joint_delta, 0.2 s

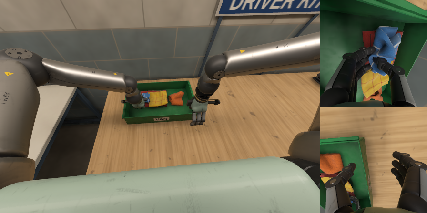R joints 116 44 -125 129 -67 5 -10, 414 -219 140, 0 -1 -100, -100 1 0, 88, tips 0 -54 145, 23 52 147, 0 52 147, -23 52 147. L joints 96 21 -121 105 -56 -31 -11, 587 90 61, 50 0 -87, 87 -2 50, 1, tips 0 6 143, 23 -5 145, 0 -13 147, -23 -5 145. Torso joints 744. Base. Head -5 55. Camera 127 -7 660, 57 -5 -82, -9 -100 0

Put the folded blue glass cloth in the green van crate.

R500500500500500500500501t500500500i500500500m500500500r500500500 L499501498502503493500509t500509502i500491501m500499499r500491502 B500500500
